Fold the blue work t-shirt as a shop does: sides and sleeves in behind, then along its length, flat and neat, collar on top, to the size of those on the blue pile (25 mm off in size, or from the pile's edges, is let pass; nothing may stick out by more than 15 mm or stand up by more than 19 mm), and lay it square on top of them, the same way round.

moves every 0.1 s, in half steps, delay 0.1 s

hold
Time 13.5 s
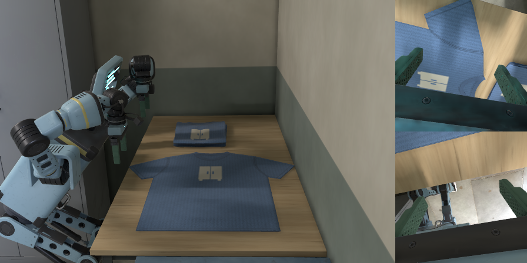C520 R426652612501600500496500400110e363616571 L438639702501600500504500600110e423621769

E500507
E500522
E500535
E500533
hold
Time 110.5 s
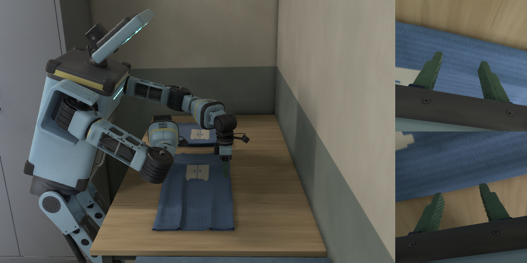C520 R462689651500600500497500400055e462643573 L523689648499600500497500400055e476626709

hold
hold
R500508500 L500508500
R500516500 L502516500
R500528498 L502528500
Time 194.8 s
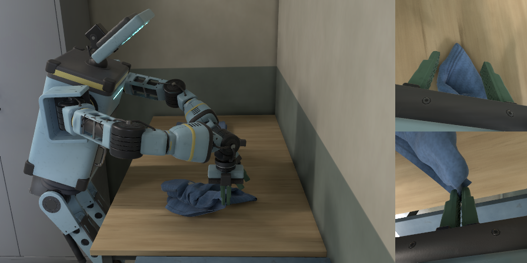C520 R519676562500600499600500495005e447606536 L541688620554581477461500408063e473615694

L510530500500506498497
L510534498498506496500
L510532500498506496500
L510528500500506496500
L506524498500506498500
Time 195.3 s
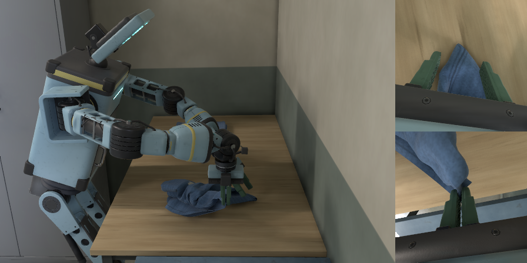C520 R519676562500600499600500495005e447606536 L544696620554580473455500411060e472623693

L504516500500504498500
L504510500
hold
hold
hold
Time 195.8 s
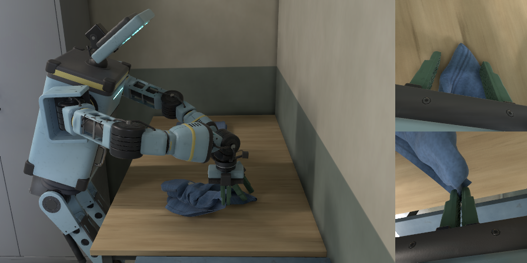C520 R519676562500600499600500495005e447606536 L545699620554579472453500412060e470627691

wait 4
L500502500
L500504500
L500506500
L500506500
L500504500
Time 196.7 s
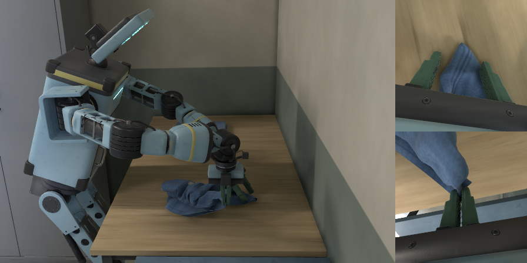C520 R519676562500600499600500495005e447606536 L545700620554579472453500412060e469627691

L500504500
L500504500
L500506500
L500506500
L500506500
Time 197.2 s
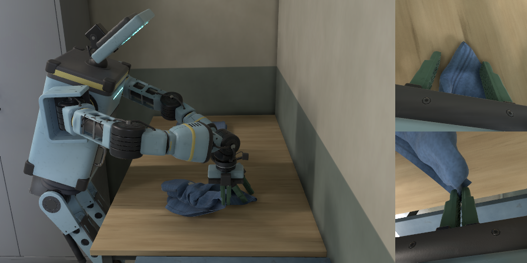C520 R519676562500600499600500495005e447606536 L545701620554579471453500412060e469628690

L500506500
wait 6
L500504500500500500493
hold
hold
L500504502502500500500
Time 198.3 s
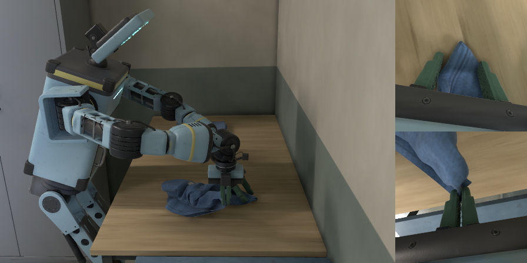C520 R519676562500600499600500495005e447607536 L545701619554579470453499412053e469629690

L500504502502500500493
hold
L500506502502500500492
hold
hold
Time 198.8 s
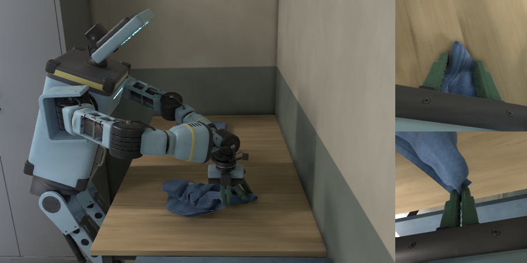C520 R519676562500600499600500495005e447606536 L545701619554579471453500412039e469629690

hold
L500504504502500500493
hold
L500506504
L500506502
L500506502500500500492
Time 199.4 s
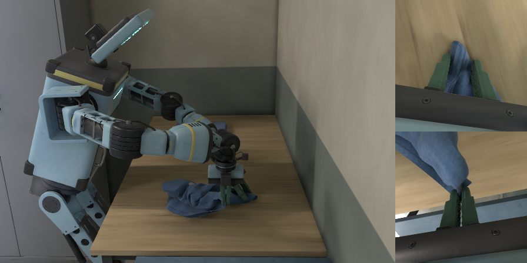C520 R519676562500600499600500495005e447606536 L544701619555579471453500412032e469629690

L500504502
hold
hold
L500506504502500502493
hold
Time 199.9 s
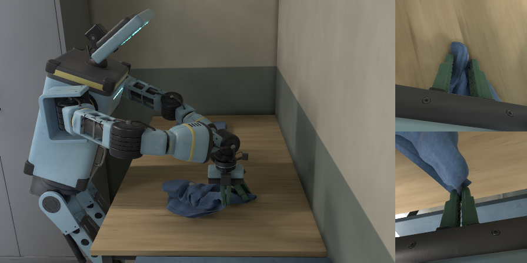C520 R519676562500600499600500495005e447606536 L544701619554578470453499412018e469629691

hold
hold
L500504504502498500494
hold
L500506502
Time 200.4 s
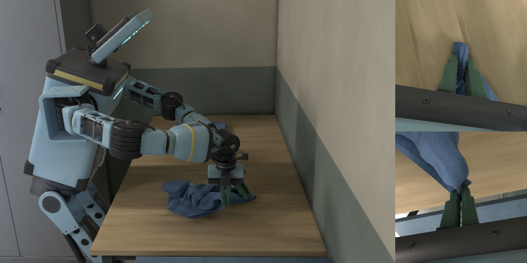C520 R519676562500600499600500495005e447606536 L544701620554579471453500412013e469628691

hold
L500506502500500500494
L500506502500500500494
hold
L500504504
hold
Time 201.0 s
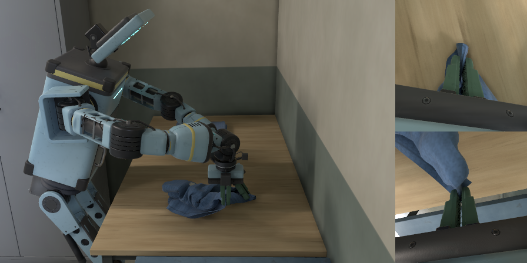C520 R519676562500600499600500495005e447606536 L544701619555578470453500412007e469629691

L500506504
L500506502
hold
hold
hold
hold
L500504502
hold
hold
hold
L500506502
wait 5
L500504504
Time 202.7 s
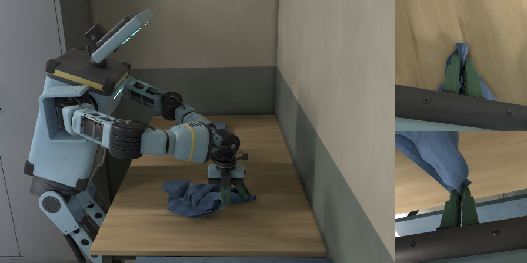C520 R519676562500600499600500495005e447606536 L544701619555578471453500412007e469629691

hold
L500506502
hold
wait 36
R502496500 L494488506
R502490500 L488470510
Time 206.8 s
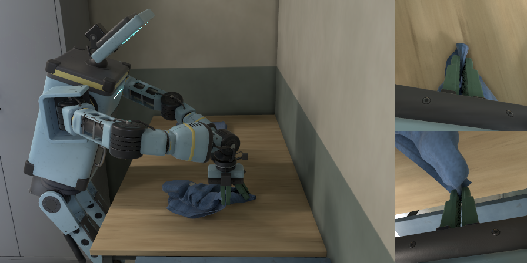C520 R519676562500600499600500495005e447606536 L544701619555578471453500412007e469628691

R500486500 L486458514
R498488500 L484458513
R498490500 L486458510
R500490500 L486458510
R500490500 L486460510
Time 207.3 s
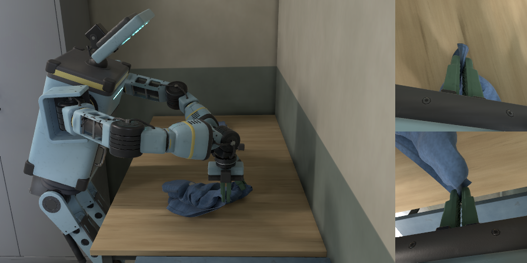C520 R519673562500600499600500494005e447605536 L541691623555578471453500412006e475618700

R500488500500500498500 L486460514500500502500e509458524
R496484502 L485462523496492506500
R492480502500500496500 L485464534494480508500
R488482504500500496500 L481470539492476510500
R490478502 L483466539492474512500
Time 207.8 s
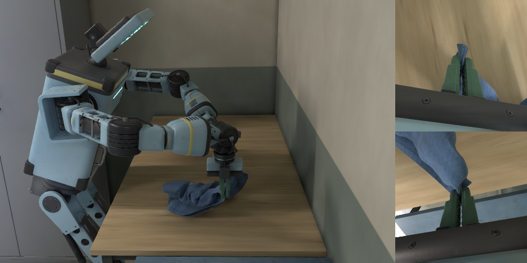C520 R518669563501600499600499495005e446604535 L537681629554580473460497408006e478608708

R490478502500500498500 L483466539494474512500
R490478502500500496500 L483466539494476512500
R490480502500500496500 L483466539492476510500
R490480502500500496500 L483466539492474510500
R490480504500500496500 L481468539492474512500
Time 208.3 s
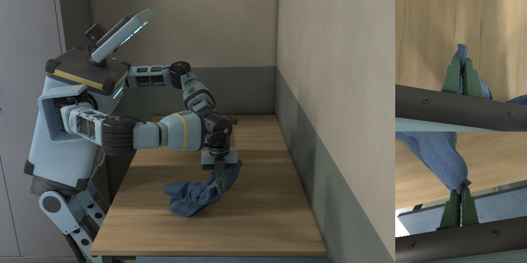C520 R515663563505600499600495494005e442602532 L532672639552583480483487402006e479600719

R488478504502500496500 L483466539492476512500e497468536
R488478502502500496500e486486490 L483466539494476510500
R490478502500500496500 L481466539494474510500
R490478502 L481466539492474512500
R490480504500500496500 L483468541492476512500
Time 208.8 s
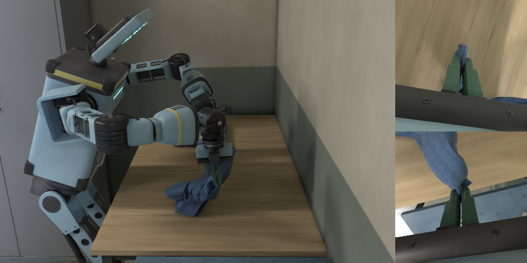C520 R513657564509600500599491495005e438599529 L527662650547587486508480402006e478593728

R490480504 L483468541492476510500
R490480502500500496500 L481466539492474510490
R490480502500500496500 L481466539494474512500
R490478502500500496500 L483466537494476512500
R490478504500500496500 L483466537492476512500
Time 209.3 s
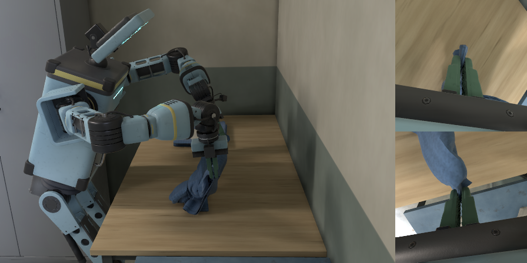C520 R510651565512599500599488495005e435598527 L522653661541591490534475409005e476588738

R490478504500500496500 L481468539492474510500
R488472504500500496500 L483464537492476506500e485476532
R488464504500500494500 L483462533494480502500e483470531
R488460506500500494500 L483458531494482500500
R486462506500500494500 L483462531494480502500
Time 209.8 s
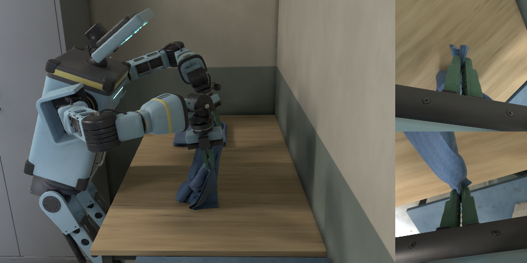C520 R507644566517599499598483495005e432596526 L517643670537592492554471421005e472582747

R488458506500500492500 L487456530494480500500
R488464506500500494500e488484496 L485460531494480500500
R488462506500500494500 L483460531492480500500
R488460506500500494500 L485458530492480500500
R488462506500500494500 L485462530494480502500
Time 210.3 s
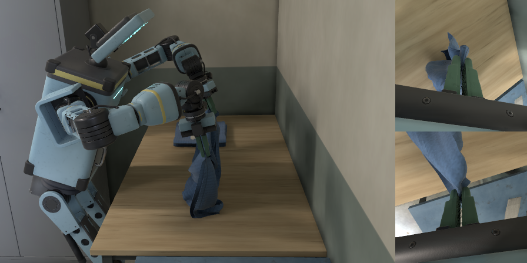C520 R504633568522597499597478495005e428593524 L513632679539592493567467434005e467576756

R488460506500500492500 L485458530494482500500
R486462504500500494500 L483460531494482500500
R488460506500500494500 L483460531492480500500
R488460508500500494500 L485460531492480500500
R488462506500500492500 L485460530494480500500e475480523
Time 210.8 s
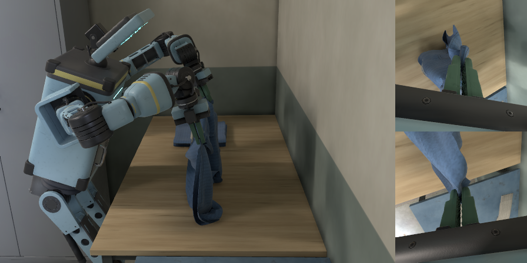C520 R500622570528596499596472494004e426591524 L508622687540592494578463449005e462573764

R488462504500500492500 L483460531494480500500e475480521
R488460504500500494500 L483458531494480500500e475484523
R488458506500500494500 L485458530492480500500e473484523
R488462508500500494500 L485462531492480502500e475488523
R488462506500500492500 L485460531494482500500
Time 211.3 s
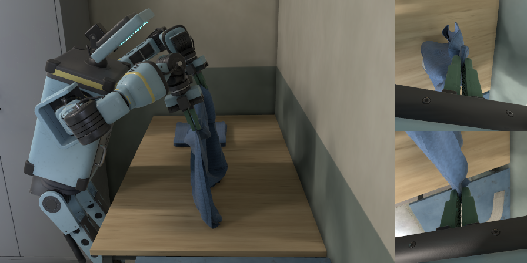C520 R497612571534594499594466494004e424588523 L504611695541591495585460467005e455568770

R488460504500500492500 L483458531494480500500
R488460504500500494500 L483460531494480500500
R488460506500500494500e492480502 L485460532494480500500
R488460508500500494500e492480502 L485460532492480500500
R488464506500500494500 L485462528492482500500
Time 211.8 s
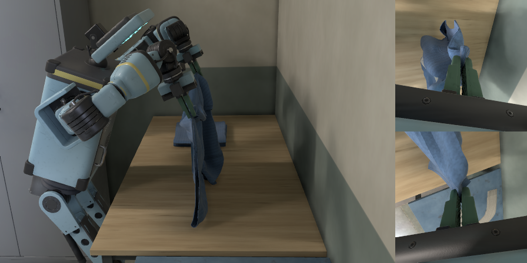C520 R494601573540592499592460494004e423585524 L499600703542591498590458485005e448566775

R492478504500500496500 L491476516496488500500
hold
L500500500
hold
hold
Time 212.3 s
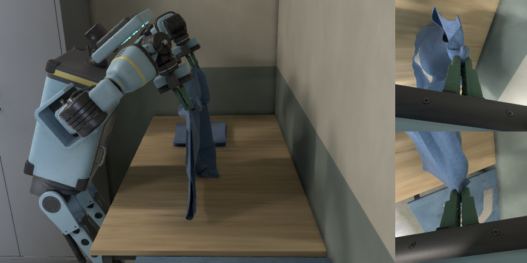C520 R492596574542591499590458494004e422583524 L497595707542591498591458495005e445565778

hold
hold
hold
hold
hold
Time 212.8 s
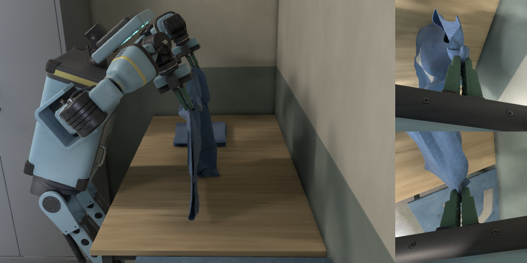C520 R492596574542591499590458494004e422583524 L497595707542591498591458495005e445565778

hold
hold
hold
hold
hold
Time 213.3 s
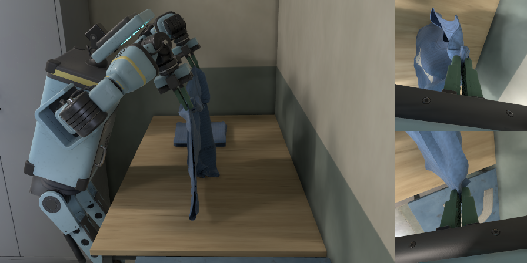C520 R492596574542591499590458494004e422583524 L497595707542591498591458495005e445565778

hold
hold
hold
hold
hold
hold
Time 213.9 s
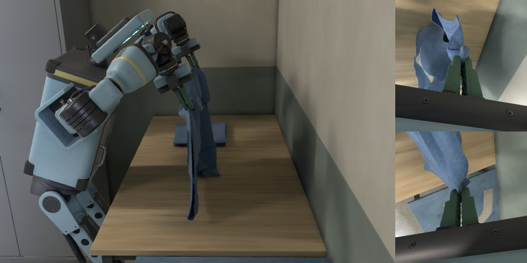C520 R492596574542591499590458494004e422583524 L497595707542591498591458495005e445565778

hold
hold
hold
hold
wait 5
R492486498500500496500 L492486506500500498500
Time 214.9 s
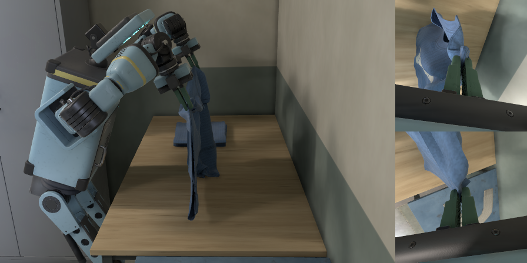C520 R492596574542591499590458494004e422583524 L497595707542591498591458495005e445565778

R484474497500500494500 L484474511500500496500
R478468497500500494500 L480468513500500494500
R480470497498500494500 L478470513500500494500
R482470497 L480470513500500496500e492504510
R482470497500500496500 L482468513500498496500
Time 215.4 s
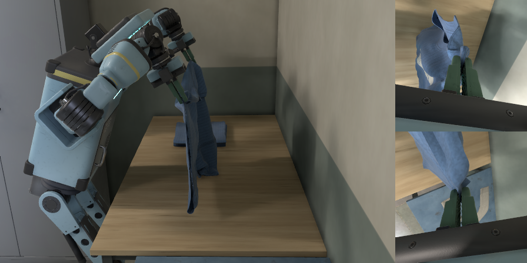C520 R488589573547588498588453495004e420582523 L493588710546589498589454494005e442564780

R480470499500500494500 L482470513500498494500
R480472497500500494500 L480470511500500494500
R480470497500500494500 L478468513500500494500
R480470497500498494500 L480468513
R480470497500498494500 L482470513500500496500
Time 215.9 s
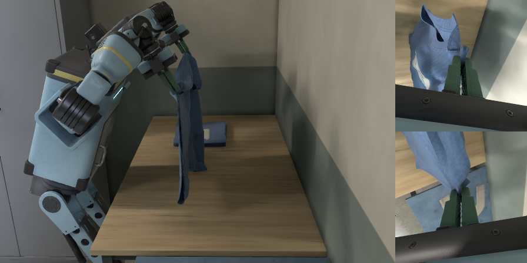C520 R482581572551586498586449495004e418580523 L487580714550586498586450495005e439563782

R482470497500500494500 L482470511500500494500
R482470497 L480470511500500494500
R482472497498500496500 L480470513500498494500
R488484498498500496500 L488482508
R496494500
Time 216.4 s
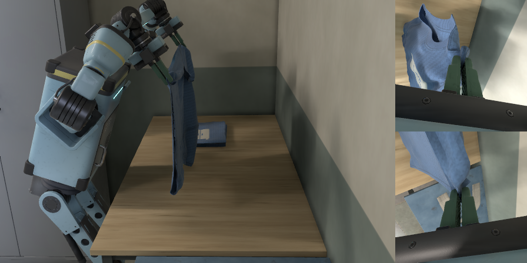C520 R477573572554584498584446496004e416578523 L483572717554584498584446495005e435562784

hold
hold
hold
hold
hold
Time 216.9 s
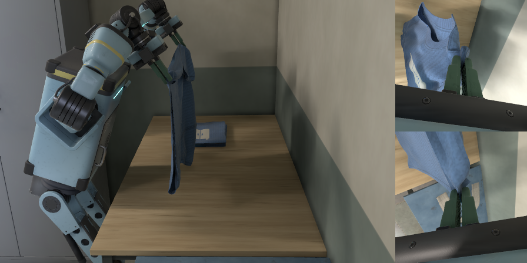C520 R477573572555584498584445496004e416578523 L482572717554584498584446495005e435562784

hold
hold
hold
hold
hold
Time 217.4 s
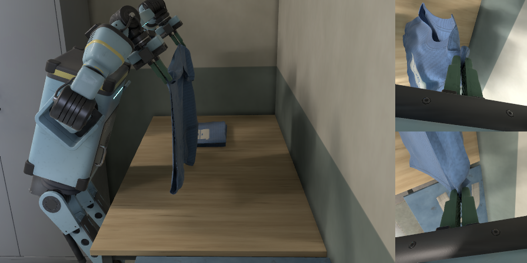C520 R477573572555584498584445496004e416578523 L482572717554584498584446495005e434562784

hold
hold
hold
hold
hold
